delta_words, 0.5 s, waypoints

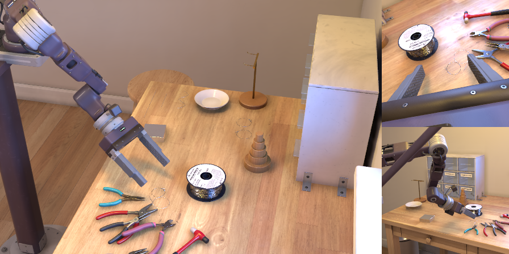R -100 953 1146, 68 58 -46, -55 -1 -83, 87. Camera 1006, 0 58 81, 100 0 0

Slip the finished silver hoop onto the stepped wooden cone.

R right 10 down 15 near 5 tipright 1 close 40
